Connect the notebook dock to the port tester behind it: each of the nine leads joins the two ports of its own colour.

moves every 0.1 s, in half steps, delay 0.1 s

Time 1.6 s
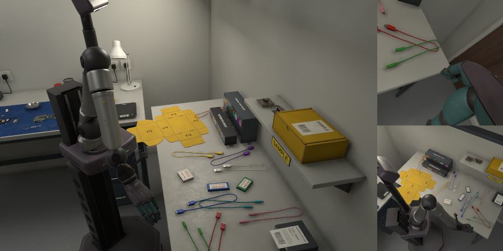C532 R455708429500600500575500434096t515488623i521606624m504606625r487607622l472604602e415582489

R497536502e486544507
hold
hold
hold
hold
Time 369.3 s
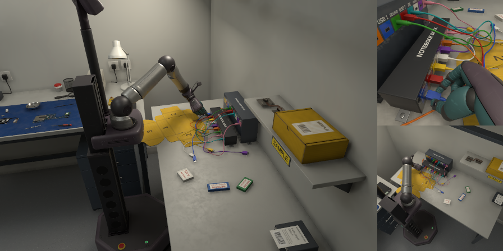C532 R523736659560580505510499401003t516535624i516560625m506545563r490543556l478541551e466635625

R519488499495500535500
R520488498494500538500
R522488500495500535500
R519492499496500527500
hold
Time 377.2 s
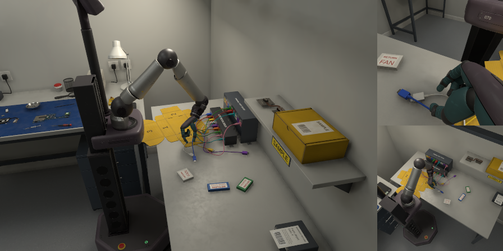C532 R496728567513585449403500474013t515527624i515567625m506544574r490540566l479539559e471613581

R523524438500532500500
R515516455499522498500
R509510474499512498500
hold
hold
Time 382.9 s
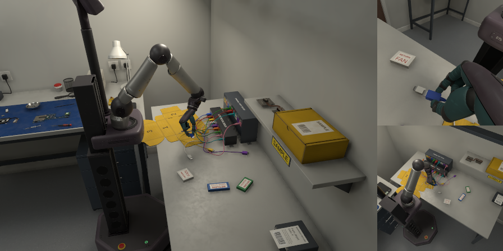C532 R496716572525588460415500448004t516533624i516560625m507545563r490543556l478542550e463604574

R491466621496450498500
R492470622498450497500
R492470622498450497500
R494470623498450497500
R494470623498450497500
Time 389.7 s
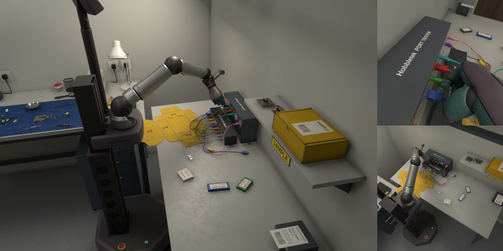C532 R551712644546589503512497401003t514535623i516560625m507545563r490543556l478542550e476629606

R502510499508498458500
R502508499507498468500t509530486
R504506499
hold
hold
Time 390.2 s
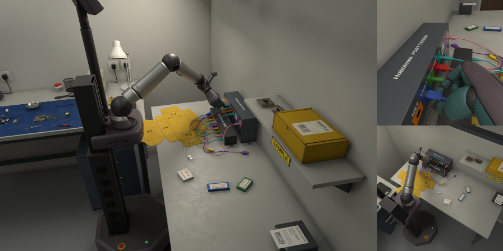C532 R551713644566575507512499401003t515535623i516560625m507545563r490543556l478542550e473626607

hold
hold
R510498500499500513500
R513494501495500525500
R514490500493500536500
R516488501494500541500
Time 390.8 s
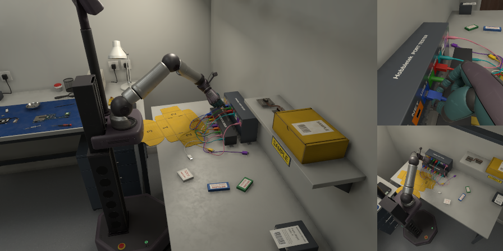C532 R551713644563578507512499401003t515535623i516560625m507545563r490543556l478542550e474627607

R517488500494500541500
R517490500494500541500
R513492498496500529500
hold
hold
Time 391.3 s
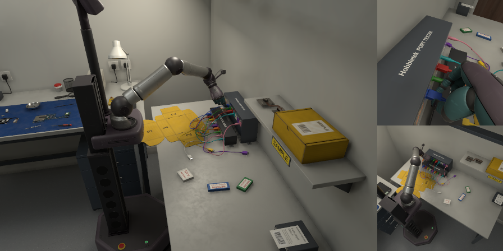C532 R552712645540592502512497401003t515535623i516560625m507545563r490543556l478542550e477631606

hold
hold
R503502498503500486500
R504504495505500475500
R504506495508500465500
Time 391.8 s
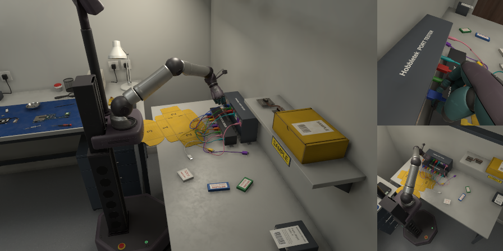C532 R552712644540592502513497401003t515535623i516560625m507545563r490543556l478542550e477632606

R504506495508500465500
R504506495506500474500
hold
hold
R508504497501500497500
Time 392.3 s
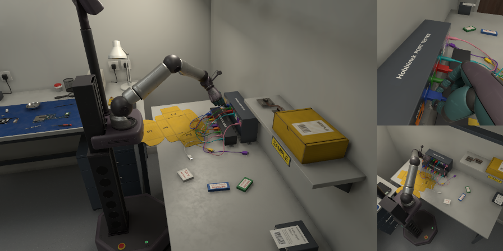C532 R552712644555583505512498401003t515535623i516560625m507545563r490543556l478542550e475628606

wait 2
R505502497
R499502496
R495502496
R492502496t506523491i505474489
Rt502508497i502491497
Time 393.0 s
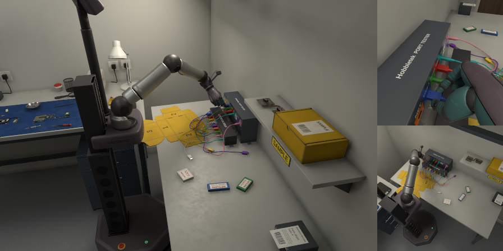C532 R552713644556583506513498401003t516535623i516560625m507545563r490543556l478542550e475627606

Rt499499500i500501500
Rt499497500i499503500
Ri499503500
hold
hold
R496492498
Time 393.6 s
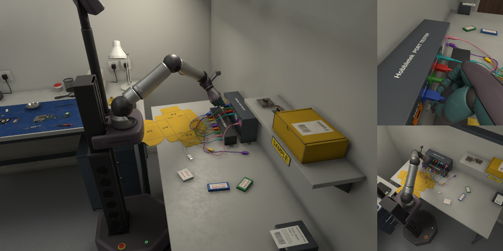C532 R551713644556583505512498401008t515531624i515564625m507545563r490543556l478542550e475627606

R493482497
R485468496500498500500
R473458492501496502500t500499500m500499505r500498504l500498504
R456456489501494504500t500498501i500501500m500499504l500499503e470450482
R442456486502492506500m499499508r500498507l501498505
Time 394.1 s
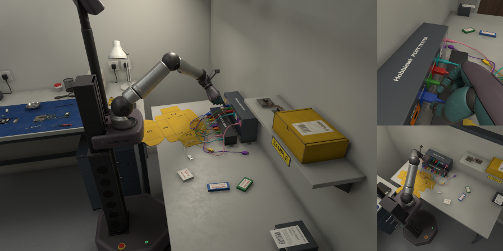C532 R549708644555583506514499401008t515531624i515564625m507544565r490542558l478541552e473624604

R442466486r500499504l500499502
R450474488501494504500r500500504
R469486490m500500502r500500502l500500502
R484492494m500500502r500500502
Rm500500502r500500502
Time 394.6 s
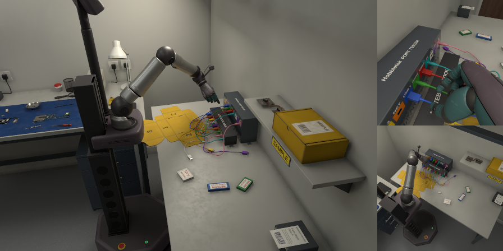C532 R540703642553585509518499402010t515529624i515565625m506543571r490541564l478540556e467615600

Rm500500502l500500502
Rr500499501
hold
R497498499m500501501
R496498508l501499501
R494500519501498502500t500499500i500501500
R488502540
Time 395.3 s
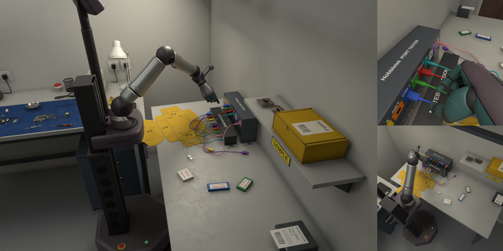C532 R539703642552585509518499402010t515529624i515565625m506544574r490540566l479539559e467614600

R483506563499496503500t500498500
R477510586499496503500
R474514603499494503500i499501500
R476522613499494503500
R482530615499492503500i500501500
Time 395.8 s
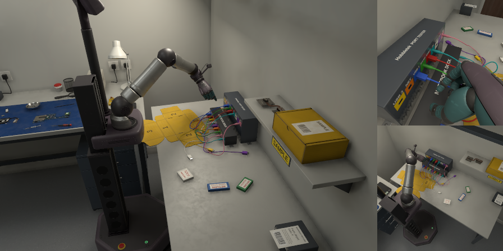C532 R536705657550586510520500402013t515527624i515566625m506544574r490540566l479539560e468619607

R491546611499492503500
R500560599498492501500
R511578580494494499500
R519588562493494497500
R520590540489496495500
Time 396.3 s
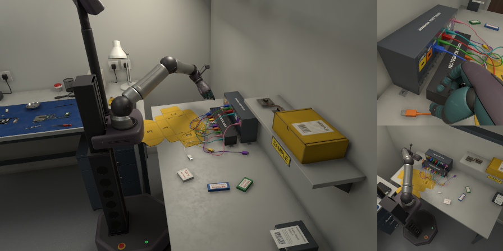C532 R535716677548587510525498403013t515527624i515567625m506544574r490540566l479539560e468635623

R517584522489496495500
R513566508489498495500
R510548500491498497500
R505526497
R502512496
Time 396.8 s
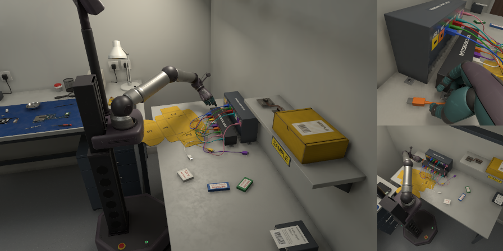C532 R539730681550586505526490404013t515527624i515567625m506544574r490540566l479539560e468652632

hold
hold
hold
R507504500
R518512502
R532526507
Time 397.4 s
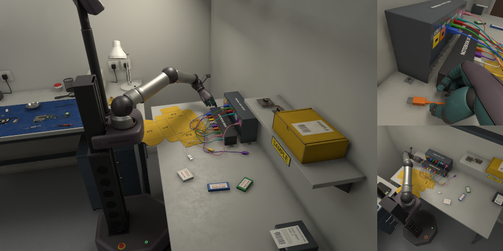C532 R539731681550586505527489404013t515527624i515567625m506544574r490540566l479539560e468655633

R540536509
R533540506
R523538501
R512530499
R503522498
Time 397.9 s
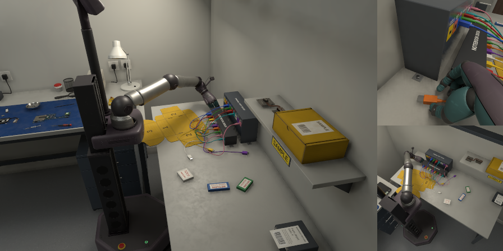C532 R546738683550586504527489404013t515527624i515567625m506544574r490540566l479539560e467667636

hold
hold
R498506497
Rt500504500i500495500
hold
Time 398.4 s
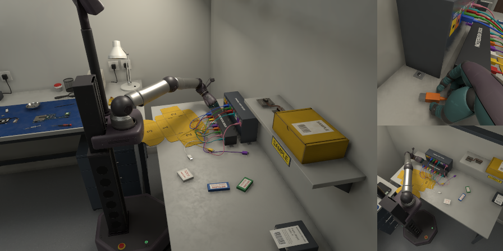C532 R546740683551586505527490404012t516528624i515567625m506544574r490540566l479539560e467670636

Ri500495500
Rt498503500i500495500
Rt498503500i500495500
Rt498503500i500498500
Rt499504499i501494498m500500499
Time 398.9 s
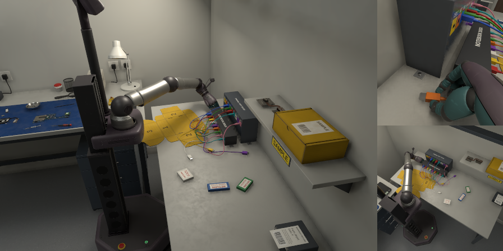C532 R546740683551586505527490404005t517532625i515560626m506544574r490540566l479539560e467670636

Rt499510497i502489496m500500497r500500498l500500498
Rt500515495i503484494r500500497
R499498496i502486495m500500497l501500497
R498492497t499515495i502485495m500500497r500500497
R498484497m500500497r500500497l501501497
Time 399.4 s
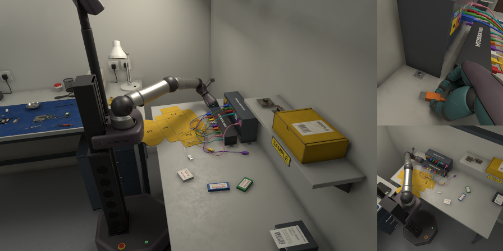C532 R546740683550586505527490404003t517533624i516558625m506544571r491540563l479539557e467670636

R498476497t499513496i502488496m500500497
R498472497t499508498i501492498m500500497r500500497l500500498
R498474497t500507498i501494498m500500497l500500498
Rm500500497r499501498
Rm500500497l500501499
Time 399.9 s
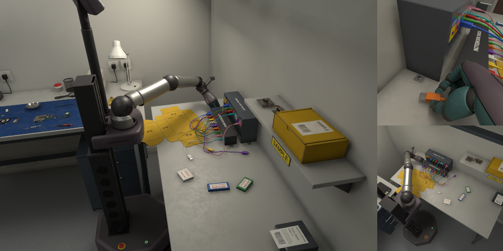C532 R546737683550586505527489404004t516533624i516559626m506544566r491540559l479539553e467667636

Rl500501499
R498496497
Rr500502499l500501499
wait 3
R493488497503500501500
R485474496506500501500
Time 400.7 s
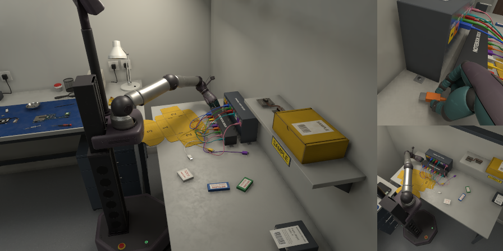C532 R546736683550586505527489404004t516533624i516559626m507544564r490542557l478541552e467666635

R471452493508500502500
R456432489511500502500
R443414476512502504500
R434402460512504504500t501507498m500500501e498360443
R433402437509506503500t501509497i501492497m500501500
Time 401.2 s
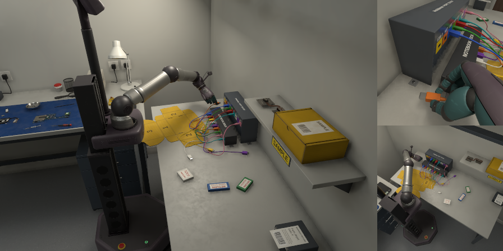C532 R540726682550586510526496404004t516533624i516559626m507544564r490542557l478541552e469652631

R437406419507508503500t501510497i501490497r500501499
R453420406503512501500t501511496i502489496m500500499
R473436400500518500500t501512496i502488496m500500499l500501499
R501456400497526499500t501514496i503486495
R526474404494532499500m500500499r500500499
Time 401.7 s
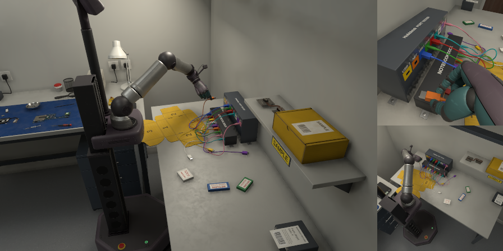C532 R530709666550586510520500402004t517533624i516559625m507545564r490543557l478542551e467627617

R547492419494534499500t500511496i502489496
R556506437494530499500t499507498i500493498
R557518459497522499500t499505498i499494498m500500501
R549522476497512499500r500500501l501499501
R536520490i501494498
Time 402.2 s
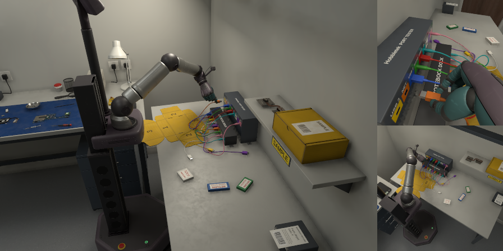C532 R540709653551586497500497400004t517533624i516559625m507545563r490543556l478542551e471628613

R527516496m500500501
hold
R507504500
hold
hold
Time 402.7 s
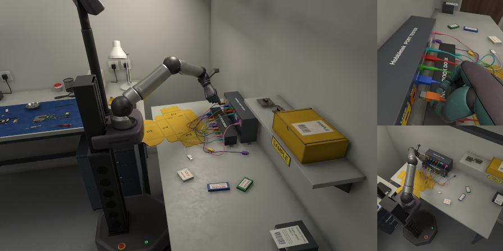C532 R544712652551586496499496400004t517533624i516559625m507545564r490543557l479541552e473633614

hold
R501498497498498501500
R503498498498494501500
R506498498498490504500
R506498498498490504500
R504498499498492504500
hold
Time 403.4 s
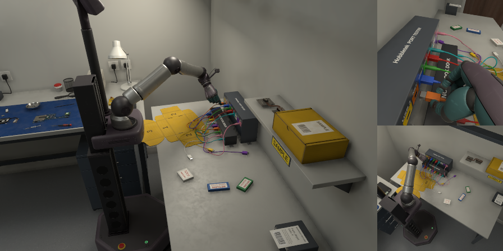C532 R545712652550587497503495400004t517533624i516559625m507545564r490543557l479541552e473633614

hold
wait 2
R502498496
R506498498
R509498499499500503500
R512498499
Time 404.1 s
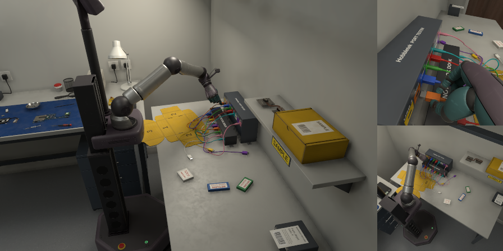C532 R546712652549587497505494400004t517533624i516559625m507545564r490543557l479541552e474633614

R510498500
R507496500
R504496499
Rt501507498i501493498r500500501l500500501
Rt502508498i501492498r499500500
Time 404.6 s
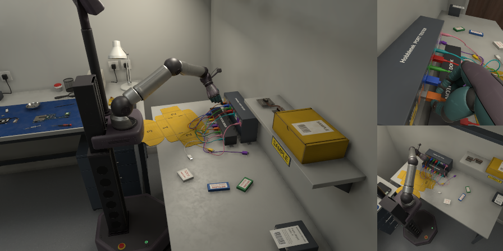C532 R548712653548588497505494400004t516533624i516559625m507545564r490543557l479541552e474635614

Rt502510498i501490497m500500499l500500499
Rt502511497i502489496r500500499
Rt502512497i502487496r500500498
Rt503516494i503483493r500500499
Rt504527489i505473488
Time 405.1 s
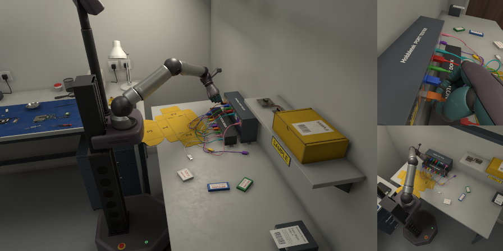C532 R548712653548588497505494400003t516534624i516559625m507545564r490543557l478541551e474635615

R503498498501502497500t505532485i507468483
R504498499i507468483
R507498500501504497500t505532484
R509500499i507468483m500500499l500501500
R509502499501504494500
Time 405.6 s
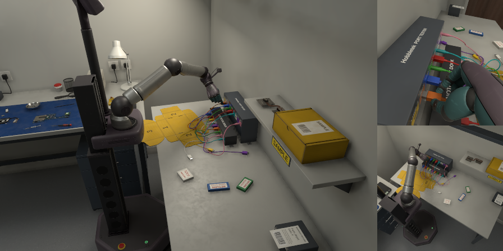C532 R548712653548587497504494400002t516535624i516559625m507545563r490543556l478541551e474636615

R509504499502504492500
R507504500503504486500
R509506499504504481500
R506508498506502477500
R506508498506502477500
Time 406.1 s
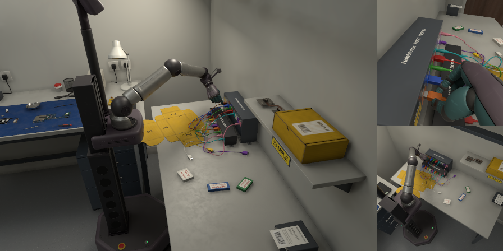C532 R549713653553585496501494400001t515536623i516559625m507545563r490543556l478542551e474637616

R506508498504500478500
R508506497504500485500t507531485r500501499
R508502497503500491500
R508500497
hold
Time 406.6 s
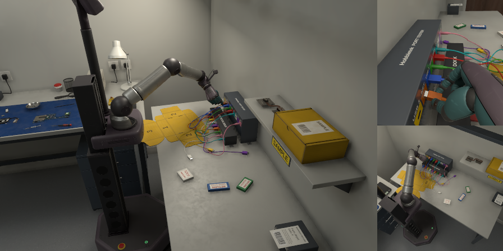C532 R549714654563578498500497400001t516536623i516559625m507545563r490543556l478542551e473636617

hold
R511494498498500511500
R512490497495500525500
R515486497495500535500
R515486497493500539500
